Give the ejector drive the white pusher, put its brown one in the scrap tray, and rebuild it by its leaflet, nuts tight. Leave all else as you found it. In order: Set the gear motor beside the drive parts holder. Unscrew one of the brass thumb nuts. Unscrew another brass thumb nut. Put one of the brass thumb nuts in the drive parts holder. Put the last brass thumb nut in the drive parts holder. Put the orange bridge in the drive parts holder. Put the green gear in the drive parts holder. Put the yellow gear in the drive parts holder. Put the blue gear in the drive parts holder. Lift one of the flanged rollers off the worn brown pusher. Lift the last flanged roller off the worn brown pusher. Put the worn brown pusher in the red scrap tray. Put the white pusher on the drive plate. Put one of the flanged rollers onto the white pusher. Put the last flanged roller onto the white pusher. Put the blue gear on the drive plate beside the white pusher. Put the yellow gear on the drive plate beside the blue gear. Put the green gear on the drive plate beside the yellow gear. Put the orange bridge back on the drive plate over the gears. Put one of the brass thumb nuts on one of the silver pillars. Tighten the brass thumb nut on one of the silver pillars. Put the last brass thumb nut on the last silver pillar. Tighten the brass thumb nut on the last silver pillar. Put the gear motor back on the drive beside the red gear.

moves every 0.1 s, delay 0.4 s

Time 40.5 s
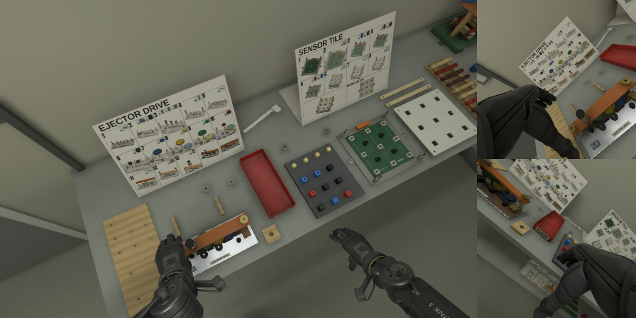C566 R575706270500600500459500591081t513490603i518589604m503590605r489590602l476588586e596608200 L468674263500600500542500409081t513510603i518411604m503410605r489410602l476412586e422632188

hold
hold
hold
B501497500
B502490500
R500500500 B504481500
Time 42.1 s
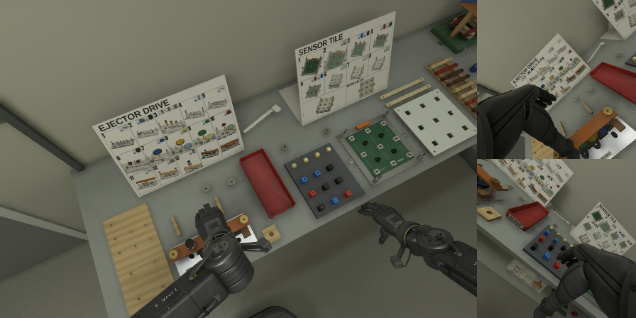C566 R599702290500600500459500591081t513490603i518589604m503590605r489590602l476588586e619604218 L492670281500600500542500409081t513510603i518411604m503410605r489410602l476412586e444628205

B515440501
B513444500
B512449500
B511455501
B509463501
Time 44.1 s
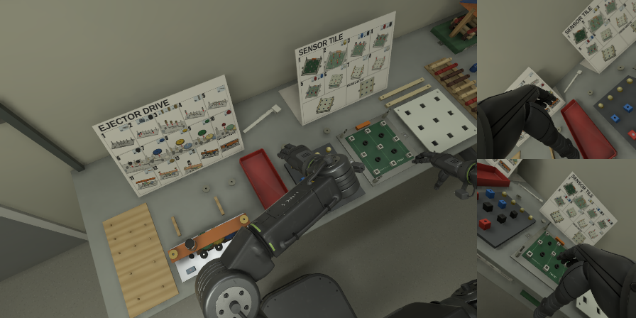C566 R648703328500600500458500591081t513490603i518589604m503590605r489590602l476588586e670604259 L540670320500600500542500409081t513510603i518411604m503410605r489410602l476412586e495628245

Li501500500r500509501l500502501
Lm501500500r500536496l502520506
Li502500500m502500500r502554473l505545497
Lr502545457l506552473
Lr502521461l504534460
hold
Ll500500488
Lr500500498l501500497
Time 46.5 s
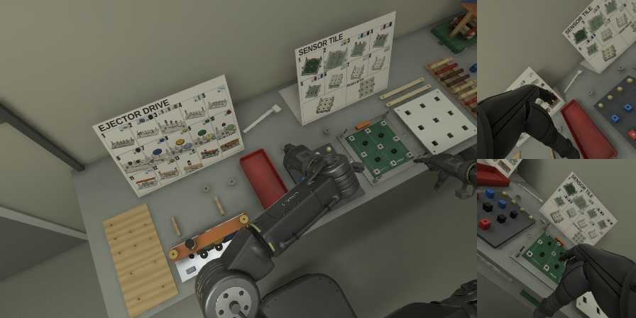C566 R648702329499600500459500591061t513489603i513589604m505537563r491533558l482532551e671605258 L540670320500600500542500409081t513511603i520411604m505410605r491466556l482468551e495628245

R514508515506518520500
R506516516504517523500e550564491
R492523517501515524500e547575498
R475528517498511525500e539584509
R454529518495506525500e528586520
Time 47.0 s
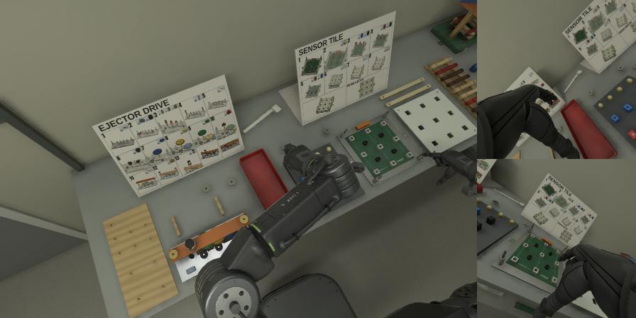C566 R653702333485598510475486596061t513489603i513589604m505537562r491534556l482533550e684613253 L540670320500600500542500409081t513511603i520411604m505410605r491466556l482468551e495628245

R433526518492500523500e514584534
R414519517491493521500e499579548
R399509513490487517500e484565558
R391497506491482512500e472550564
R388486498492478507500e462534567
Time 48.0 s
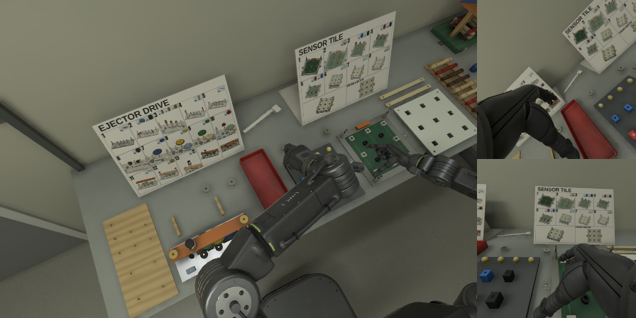C566 R605713345435576492483495598061t513489603i513589604m505537562r491534556l482533550e692669280 L540670320500600500542500409081t513511603i520411604m505410605r491466556l482468551e495628245

R453472479504483490500e461468526
R465477482504486491500e466470519
R475483486504490493500e476477512
R485488490503493495500e482485508
R492493493
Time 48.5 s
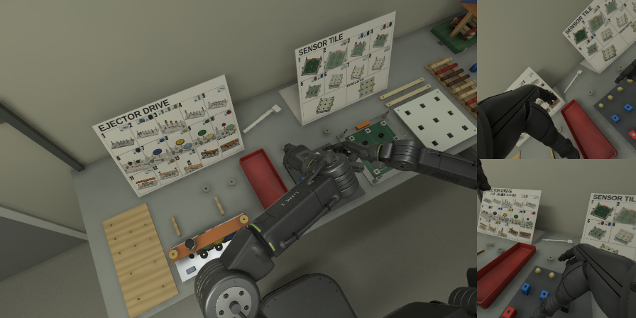C566 R575703338447580474454498589061t513489603i513589604m505537562r491534556l482533550e677663296 L540670320500600500542500409081t513511603i520411604m505410605r491466556l482468551e495627245

hold
hold
hold
hold
hold
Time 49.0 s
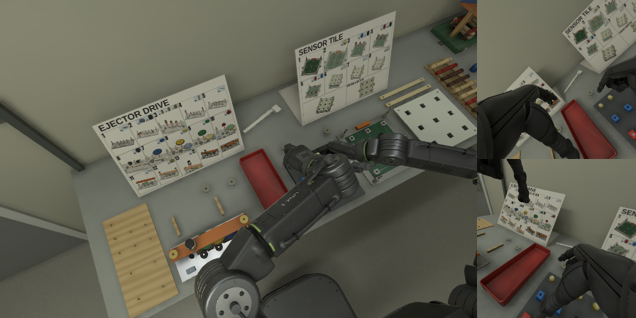C566 R565696333459586470441500581061t513489603i513589604m505537562r491534556l482533550e667654301 L540670320500600500542500409081t513511603i520411604m505410605r491466556l482468551e496627245

hold
R499499498
R499499497
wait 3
L487503491t500498500i500504501m500502500e491496490
L474506483t500493501i500510501m500507500e483489478
L459510474t500488501i500514501m500512500e476482464
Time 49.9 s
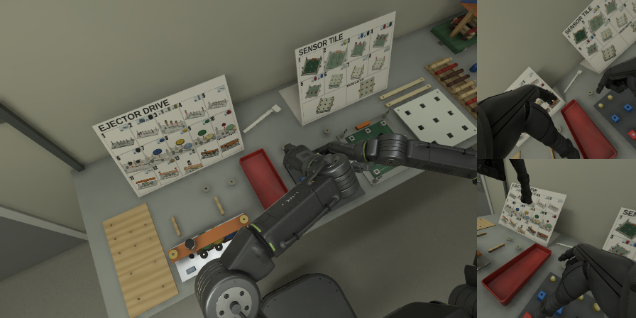C566 R564696332459586470441500581061t513489603i513589604m505537562r491534556l482533550e667654301 L540670320500600500542500409081t513511603i520411604m505410605r491466556l482468551e496628245

L450512468t500485501i500512500m500512500e474479455
L445514465500499500500t500487500i500510500m500512500e472484451
R500499499 L443514464t500495500i500504500m500507500e467496452
L443514464t500495500i500504500m500505500e464507453
L442515464t500496500i500501500m500501500e463516454
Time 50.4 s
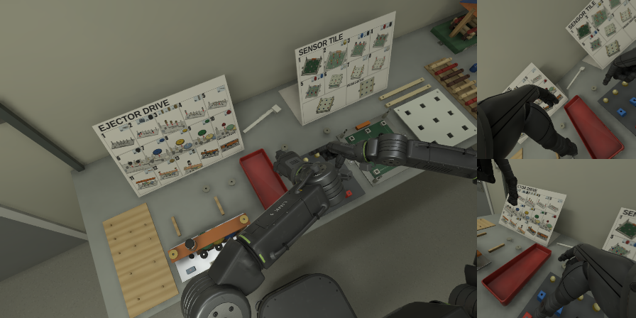C566 R564696332459586470441500581061t513489603i513589604m505537562r491534556l482533550e667654301 L530673314500600500542500409064t513499605i520425606m505421605r491466556l482468551e489623235

L442515464t501485499i500506500m500506499r500500498l501499498e462525454
L443515463499499500500t500498500i500501500m500501500r500501500l500499499
L443515463t500488498i500507499m500508499r500500499l500499499
L443516464t499506500i500498499m500500501r500500501l500500501
L443516464i500498500m500499500
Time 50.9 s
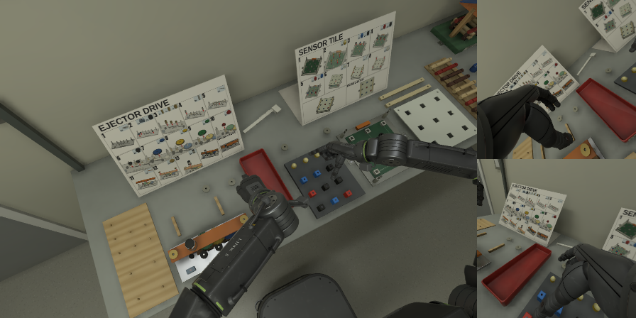C566 R564696332459586470441500581061t513489603i513589604m505537562r491534556l482533550e667654301 L509678301500600501543501410048t513490605i520431606m505429605r491466556l482468551e477623219

L443516465e483532450
L444517464e488531452
L446519466500499500500e490536455
L455527471e492539463
L465535478
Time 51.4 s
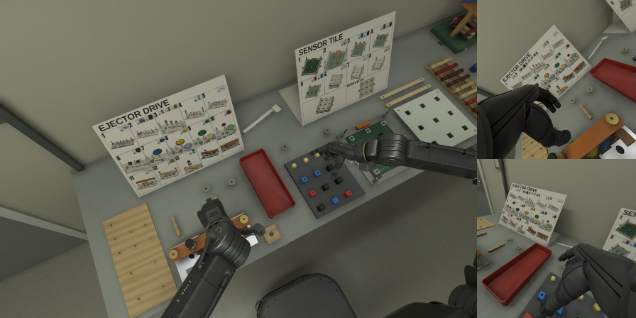C566 R564696332459586470441500581061t513489603i513589604m505537562r491534556l482533550e667654301 L485684287500600500543500410043t512488604i520432605m505432605r492466555l482467550e464636199

L479536486
L490530492
L497519496
L500509498
hold
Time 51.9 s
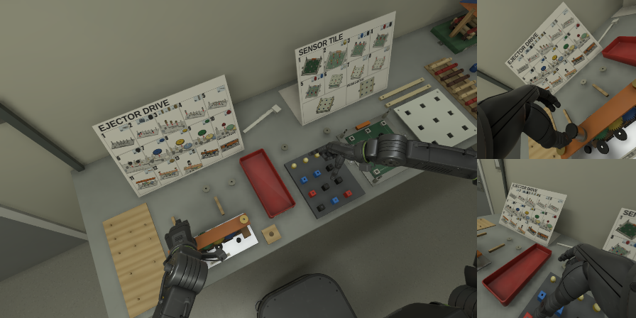C566 R564696332459586470441500581061t513489603i513589604m505537562r491534556l482533550e667654301 L466695276501600500544500410046t512490604i520432605m505431605r492466556l482467550e460651181

hold
hold
hold
hold
hold
L501498499
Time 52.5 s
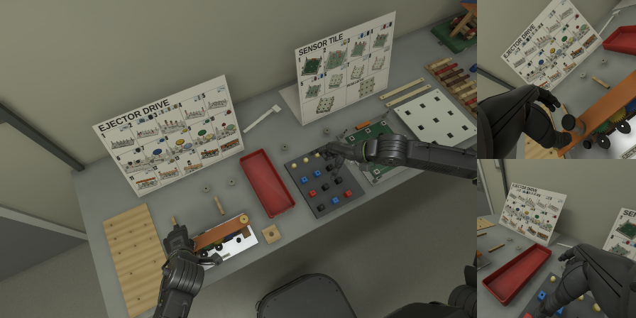C566 R564696332459586470441500581061t513489603i513589604m505537562r491534556l482533550e667654301 L464702275500600500544500410046t512490604i520432605m505431605r492466556l482467550e459655179

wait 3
L502512499
L503523500500499501500
L503529500
L502526500
L502517499
hold
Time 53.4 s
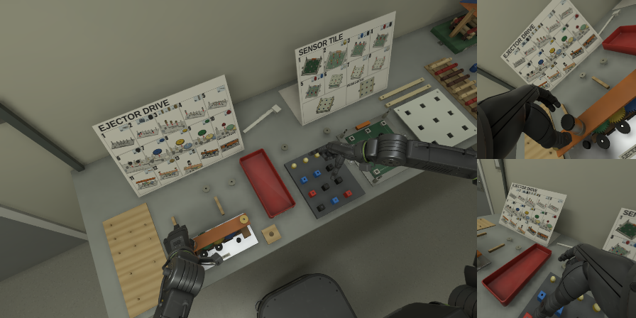C566 R564696332459586470441500581061t513489603i513589604m505537562r491534556l482533550e667654301 L464704275500600500544500410046t512490604i520432605m505431605r492466556l482467550e459655180

hold
hold
hold
Lt500497500i500503500m500502500
Lt500491500i500508500m500508500
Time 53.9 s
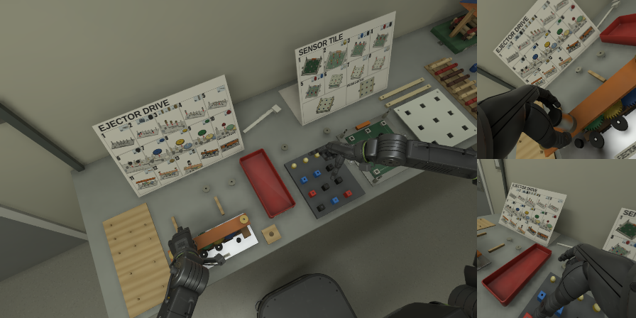C566 R564696332459586470441500581061t513489603i513589604m505537562r491534556l482533550e667654301 L465711275500600500545500411046t512490604i520432605m505431605r492466556l482467550e459657180

Lt500488500i500512500m500512500
Lt500489500i500512500m500512500
Lt500495500i500503500m500505500
Lt501496499i500501499m500500499r500500499l500500499
Lt501489497i499504498m500502498r500500497l500500498
Lt502484495i499507497m500505497l501500498
Li499507498l501500498
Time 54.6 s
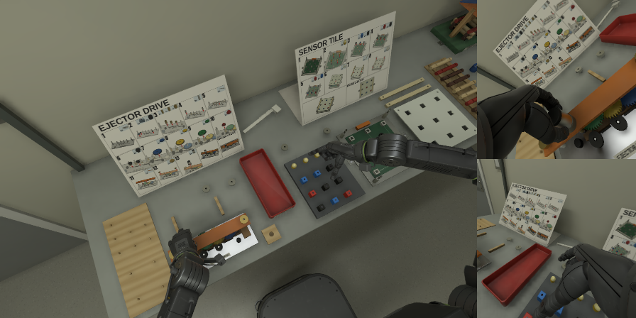C566 R564696332459586470441500581061t513489603i513589604m505537562r491534556l482533550e667654301 L465711275500600500545500411026t512480604i520442606m505442605r492466556l482467550e459657180

L500497500t502484495i499509498m500507498r500500498l501499498
L500494500t502484496r500500498
L500490500r500500498l500500498
L502485500r500500498l500500498
L510479501
L521474503r500500498l500500498
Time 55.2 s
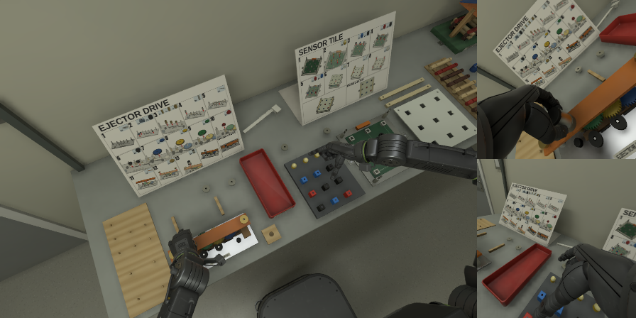C566 R564696332459586470441500581061t513489603i513589604m505537562r491534556l482533550e667654301 L465711275500600500545500411023t512478604i520443605m505443604r492466552l482467547e459657180

L540478507
L556487510
L567496512r500499499l500499499
L572500513
L573501512e509477557
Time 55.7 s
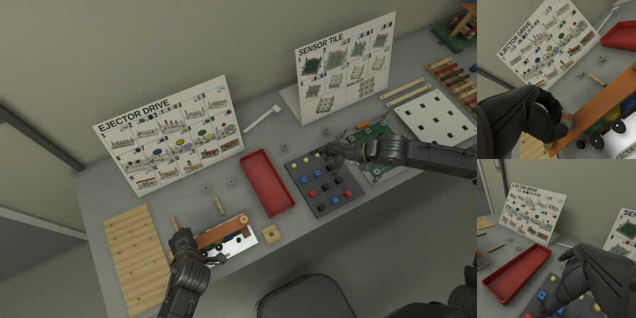C566 R564696332459586470441500581061t513489603i513589604m505537562r491534556l482533550e667654301 L467705275500600500545500411023t512478604i520443605m505443604r492466550l482466545e459655181

L573501512e514475561
L573501512r500499499l500499499e522471566
L572502513500501499500e533461567
L570507512e541462568
L564516511e545468565
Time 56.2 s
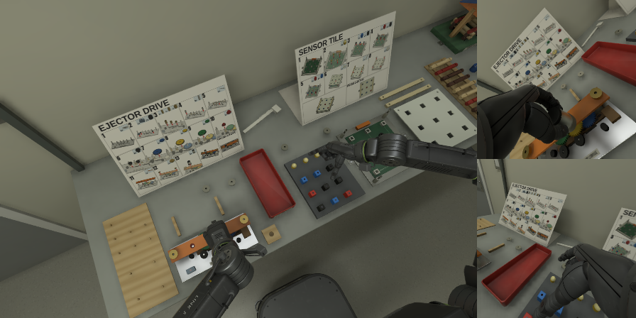C566 R564696332459586470441500581061t513489603i513589604m505537562r491534556l482533550e667654301 L492703280499600500545500411023t513478604i520443605m505443604r492465548l482465543e460648197

L545531507e537486554
L525543503e524506542
L509540500
L502529498
L500517498
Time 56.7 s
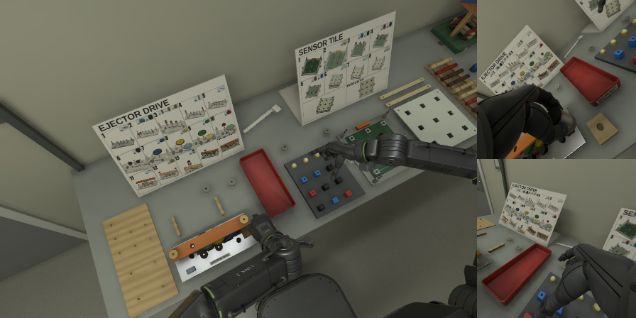C566 R564696332459586470441500581061t513489603i513589604m505537562r491534556l482533550e667654301 L521705285499600500545500411023t513478604i520443605m505443604r492465547l481465542e473634224

L500510498
L500506499
L499504499
L499502499
hold
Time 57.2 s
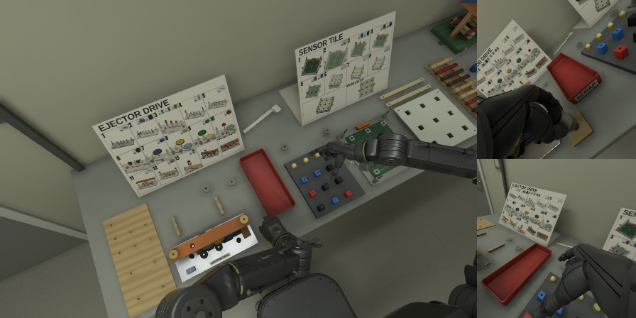C566 R564696332459586470441500581061t513489603i513589604m505537562r491534556l482533550e667654301 L527719286500600500544500410023t513478604i520443605m505443604r492465547l481465542e479637235

hold
hold
hold
hold
hold
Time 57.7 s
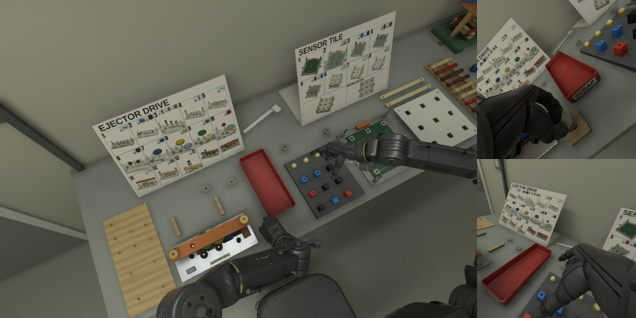C566 R564696332459586470441500581061t513489603i513589604m505537562r491534556l482533550e667654301 L527721286500600500544500410023t513478604i520443605m505443604r492465547l481465542e479638236

L499499498
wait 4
L500501499
L501502499
L501504499
L500506499
L500507499
L500507499
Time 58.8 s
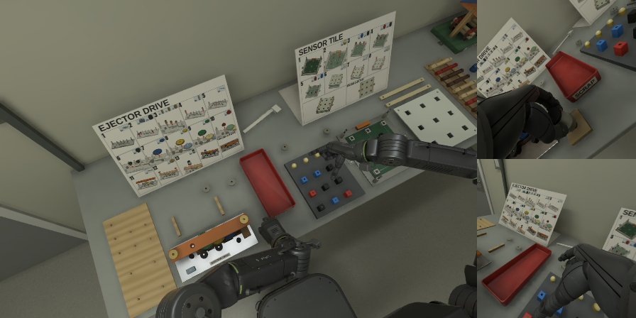C566 R564696332459586470441500581061t513489603i513589604m505537562r491534556l482533550e667654301 L527721286500600500544500410023t513478604i520443605m505443604r492465547l481465542e479638236

L500506499
L500504498
hold
Lt501484495m500506499r499499500
hold
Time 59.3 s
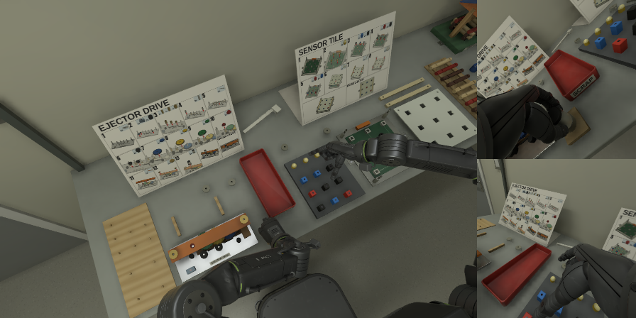C566 R564696332459586470441500581061t513489603i513589604m505537562r491534556l482533550e667654301 L527724286500600500544500410023t513478604i520443605m505443604r492465547l481465542e479641237

hold
Rt500505501i500496501 L500500499t500491498i499505499m500503499
Rt500510501i500490501 Lt500499500i500501500m500501500r501500500
Rt500512501i500488501 Lt500501500i500499500m500499500
Rt500513500i500487500 Lt500501500i500498500m500498500
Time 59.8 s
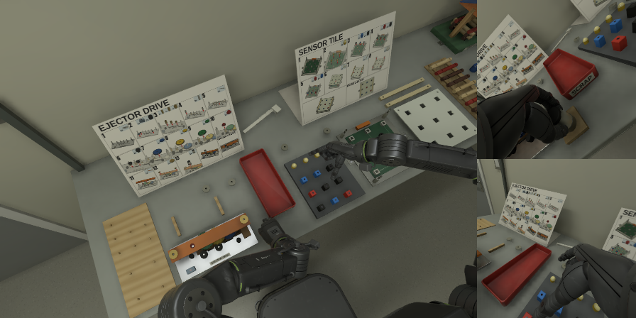C566 R564696332459586470441500581061t513489603i513589604m505537562r491534556l482533550e667654301 L527725286500600500544500410023t512478604i520443605m505443605r491464547l481464542e479641237

Rt500512500i500487500 Lt500502500i500498500m500497500
Rt500512500i500489500 Lt500502500i500497500m500497500
Rt500511500i500489500m500500499r500500499l501500499 Lt500507500i500495500m500495500r499501501l500501501
Rt500501500i500499500m500499500l501500500 Lt500506500r500503503l500502504
Rt500501500i500497500m500499500 Li500497500m500497500r500502506l501503504
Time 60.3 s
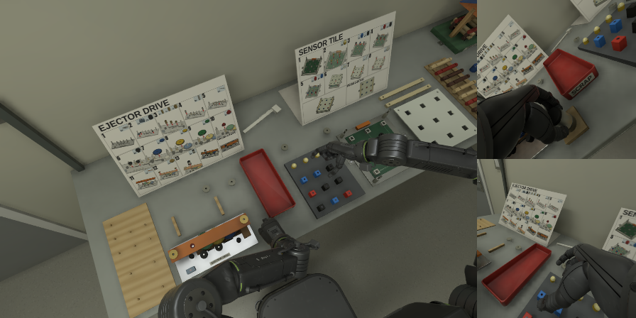C566 R564696332459586470441500581042t513502605i513576605m505537562r491534556l482533550e667654301 L527725286500600500544500410026t512480604i520441605m505442605r492464547l481464542e479641238

Ri500502500m500500501 Lm500498500l501501505
R495500495501500499500 L500493499r500500503
R485501489502500497500 L500482499r500500502e502486494
R471503480504500494500 L494470498500501500500r500500502l500500501
R457504471506500491500 L481463494500503500500l500500501
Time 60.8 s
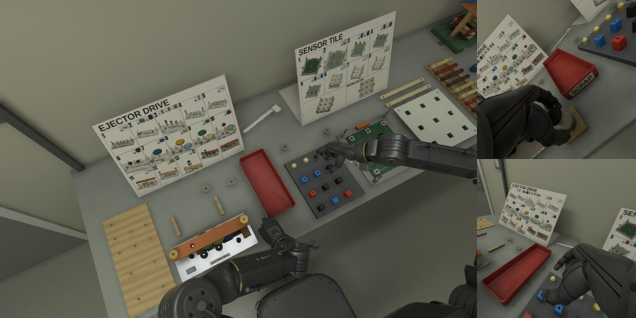C566 R564696332459586470441500581025t513513605i513564605m505536562r491534555l482533550e667654301 L527725286500600500544500410038t512486604i520436605m506436605r492466550l482467545e479641238

R447505464508500489500e442480517 L464466490500506500500l500500501
R441506460509500488500e431478515 L449476486500509500500e461506432
R438506459510501488500e423479511 L438486483500510500500e455530422
R438507459510501488500e418481505 L433493482500511500500e457546416
R438507459510501488500e414484498 L431496481500512500500e468549416
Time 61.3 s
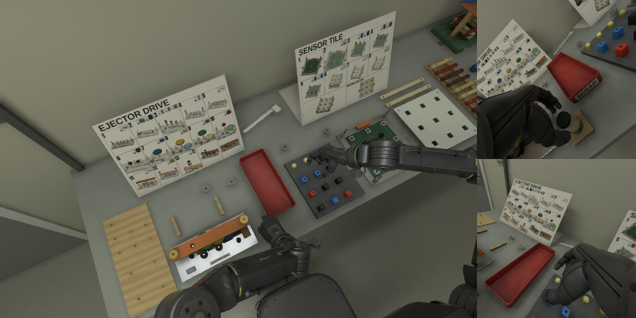C566 R557697328464589473441501581025t513513605i513565605m505537563r491534555l482533550e660651304 L526717286500600500544500410039t512487604i520436605m506435605r492466555l482467549e477636233

R439507458510500489500e413486490 L430496481500512501500e480545421
R440507458510500489500e412490482 L431496482501512501500e490536430
R440507458509500489500e413494475 L431496482501512501500
R444511461509501489500e419500470 L432496482501512501500
R452518467508500490500 L432495482500512501500
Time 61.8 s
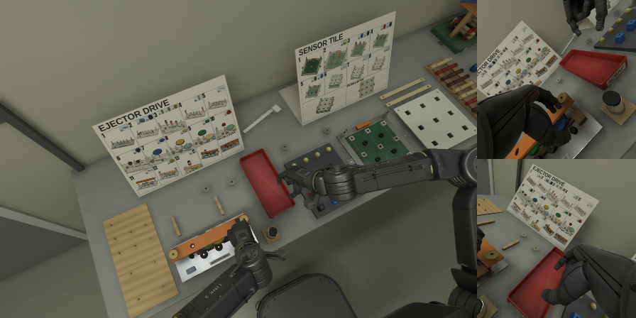C566 R533700313481597485442501581025t513513605i513565605m505537563r491534555l482533550e630643308 L502711280500600500531499405039t512487604i520436605m506435605r492466555l482467549e461646202

R465524475506500493500e448521479 L434496483500512501500
R480526485e469528491 L437497484500513501500
R492523493e486528500 L446501487500511501500
R499515498e495520503 L460507490
Re498512502 L475511493
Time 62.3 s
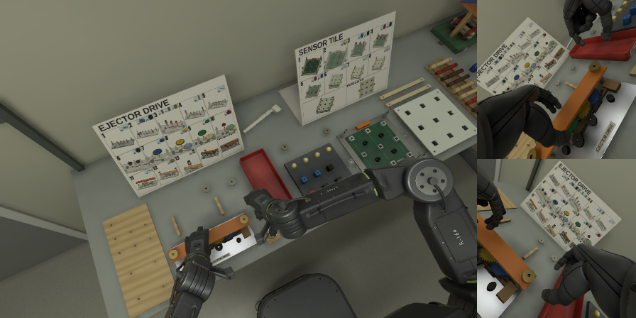C566 R510705298497600497442501582025t513513605i513565605m505537563r491534555l482533550e596641299 L473710273500600500514500401039t512487604i520436605m506435605r492466555l482467549e459658177

L488509495500501501500
hold
hold
hold
hold
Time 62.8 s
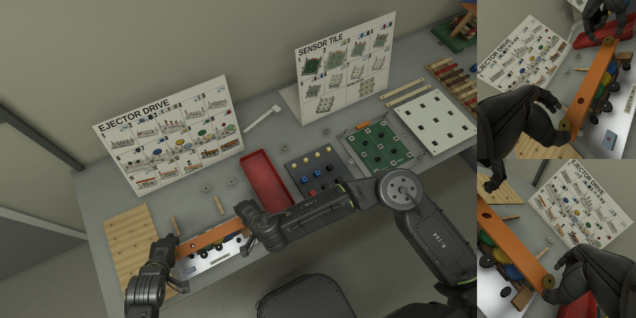C566 R504713294500600500442500581025t513513605i513565605m505537563r491534555l482533550e589650298 L452712269500600500501500400039t512487604i520436605m506435605r492466555l482467549e460662171

hold
hold
R503499500 L503498501
R503499501
hold
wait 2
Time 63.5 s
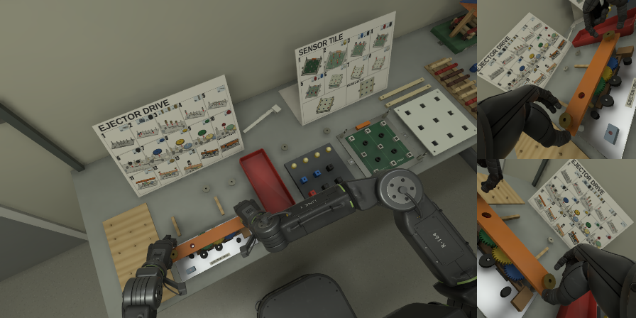C566 R504713294500600500442500581025t513513605i513565605m505537563r491534555l482533550e589650298 L451712268500600500501500400039t512487604i520436605m506435605r492466555l482467549e460662171

R502503500 L502504500
R503506501e500511503 L503508500
R503509501e501515504 L503511500
R502509501e501517504 L503510500
R501507500 L502507500
hold
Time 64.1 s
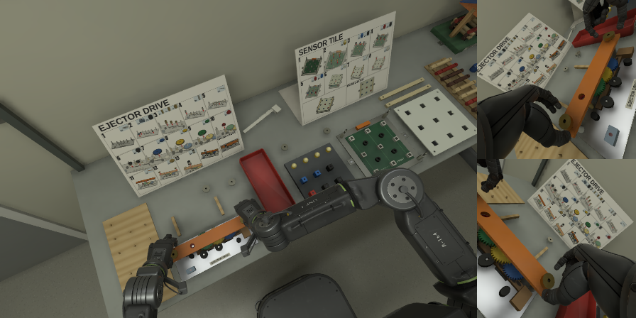C566 R505713295500600500442500581025t513513605i513565605m505537563r491534555l482533550e589650298 L452713269500600500501500400039t512487604i520436605m506435605r492466555l482467549e460662172

hold
hold
hold
Rt500505500i500495500 Lt500495500i500505500m500505500
hold
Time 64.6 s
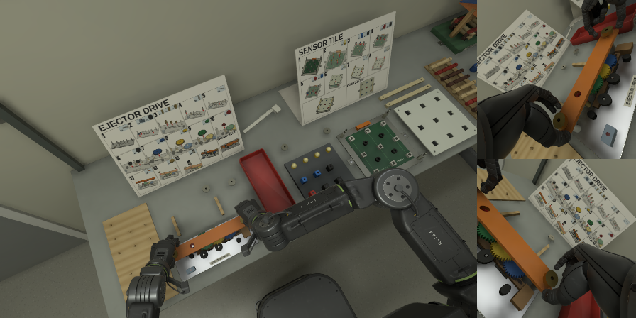C566 R505716295500600500442500581025t513513605i513565605m505537563r491534555l482533550e590655299 L452716269500600500501500400039t512487604i520436605m506435605r492466555l482467549e460662172

Rt500505500 Lt500495500i500505500m500505500
Rt500505500i500495500 Lt500496500i500505500m500505500
Rt500504500 Lt500496500i500505500m500505500
Rt500502500i500495500 Lt500496500i500505500m500505500
Rt500499500i500495500 Lt500501500i500505500m500505500
Ri500495500 Li500505500m500505500
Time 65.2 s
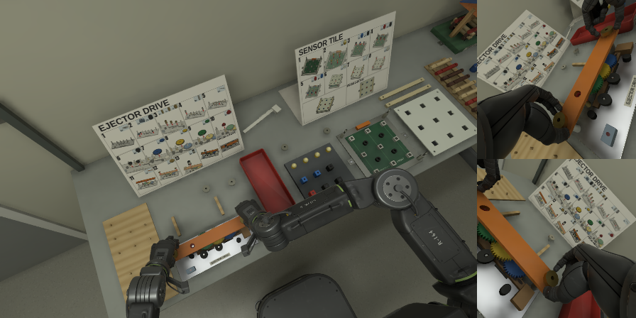C566 R505716295500600500442500581018t513518605i513560605m505537563r491534555l482533550e590655299 L452716269500600500501500400029t512482604i520441605m506440605r492466555l482467549e460662172

Rt500506499i500496499m500500499 Lt501493499i499503499m500502499
Rt501519495i502486495m500500498r500500498l500500499 Lt502481495i498507497m499507496r500500498l500500499
Rt503529490i504477490m500500497l500500498 Lt503471490i498512495m499511494l500500498
Rt503531488i505474488r500500497 Lt503470489i498514495m499513494r500500497
R501499499500491500500i505473488m500500497l501500498 L501498500500491500500i498515495m500514494l501500498
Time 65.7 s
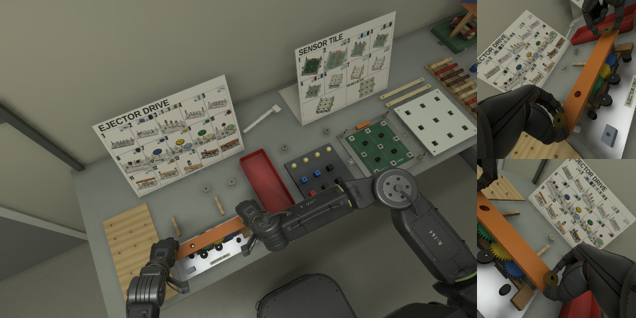C566 R505716295500600500442500581015t513518605i513555606m505537563r491534555l482533550e590655299 L452716269500600500501500400022t512482605i520447606m506446606r492466555l482467549e460662172

R501499500500475500500t503530488r500500498l501500498 L501498500500475499500i497514495r500500498l501499498
R501499500500459500500m500500497r500500498 L501499500500460500500t504472489r500500498
R501499499500450500500i505473487r500500498l500500498e527504515 L502499500500450500500r500500498l500500498
R501499498500447501500t503521493i503480492m500500497r500500498l500500498 L501499500501446501500
R501499498499446501500t504522492i504478490r500500498 L501498500501445501500t506472489r500500498l500500498
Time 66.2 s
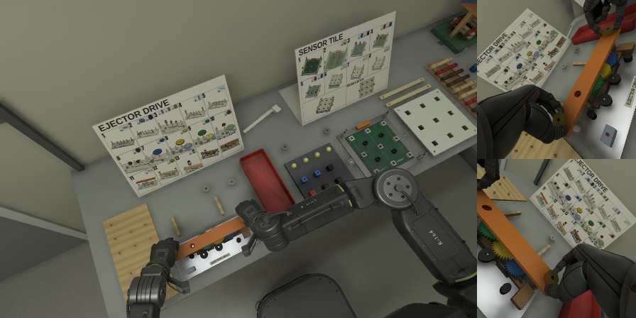C566 R505716295501600500438500579011t513522604i513554605m505537559r492534552l482533547e590655300 L452716269500600500505500400019t511478604i521448605m505446605r492466552l482467547e460662172

R502499499499446501500t504525491i505475489m500500498r500501498l500500498 L501498499501445501500
R502499499499446501500t505527489i506471486m500500498 L502499499500445501500
R502499499499454501500i506471487m500500498l500501499 L502499499500454501500r499499499l500499499
R502499498499470501500m500501498r500501499 L502498499500471501500
L503498499500486501500
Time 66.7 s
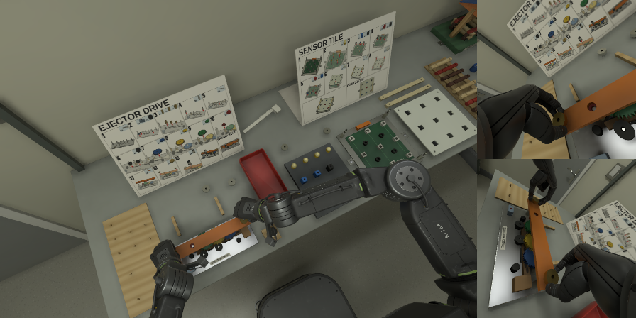C566 R505716295501600500402501522010t512524604i512555605m506537555r492533549l482533545e599657305 L452716269501600500568499426019t511478604i520448605m506446605r492466549l482466544e459661175

hold
R503499498500499500500 Lt506472489r500499499
Rt503526489r500501499l500501499
R502499499500500500500
hold
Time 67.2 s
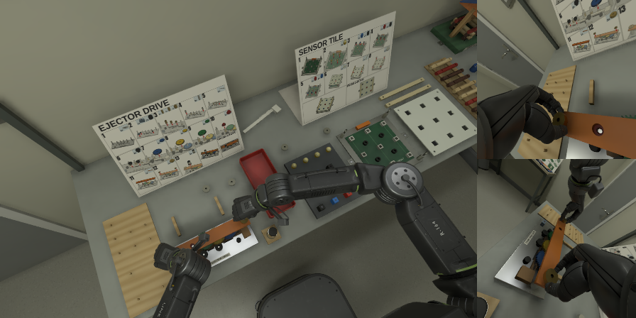C566 R504716296500600500404500473010t513524604i512555605m506538553r492535548l482534543e601665306 L452716269500600501594500466019t511478604i520448605m506446605r491465548l482465543e458657187

hold
hold
R502499499500500500500
hold
hold
hold
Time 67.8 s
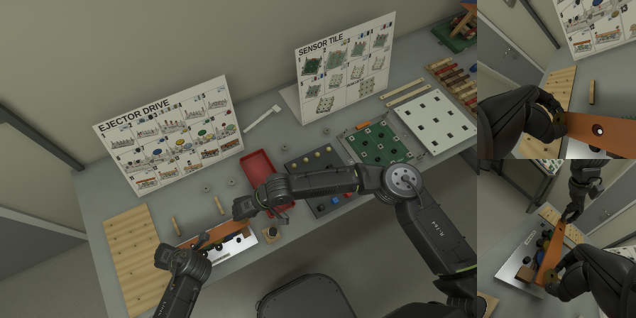C566 R504716296499600500404499473010t513524604i513554605m506538553r492536547l482535542e601666306 L452716269500600501594501467019t511478604i520447605m506446605r491465547l482465543e458657187

Rt502525490i505473487 Lt507473490r500499499
Rt501513497i503486496 Lt503487496i499507498m499507497
Rt500499500i500500501 Lt499500500i500499500m500500501r500501500
Ri499501500 Lt499501500m500499500r500501500
Rt500499499i499501499 L502499500t500502500i500499500m501499500
Rt500499500i500501499 Lt500502500i500499500m500499499
Rt500497500i500502500 Lt500503500i500498500m500498500
Rt500495500i500504500m500499504r500498502l500499501 Lt501504500i499494499m500495499r500501503l500501503
Rt500497500m500498506r500498506l500498504 Lt501502500m500495499
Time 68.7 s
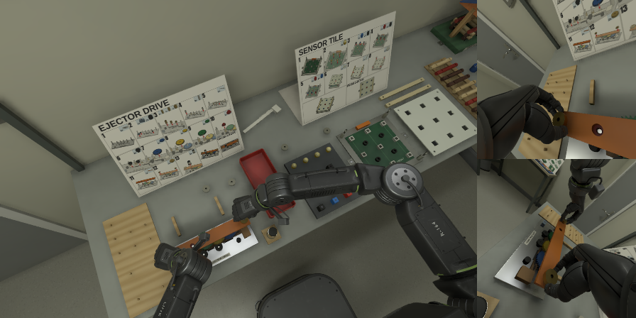C566 R504716296499600500404500473013t513522604i512557606m506538553r492536547l482535542e601666306 L452716269500600501594501467023t511479604i521445606m506443606r492465547l482465543e458657187

Rm500499507l500499503 Li499496500m500497500r500501506l501502503
Rm500500505r500500503l501499505 Lt501500500m499500500l500501503
R502499499500514499500m500501504r500500502 L501499499500513500500l500501503
R503499498500535499500r500500502l501499503 L501499499500534499500r500500502l500500503
R503499498500553499500 L502499499500553500500r500500502
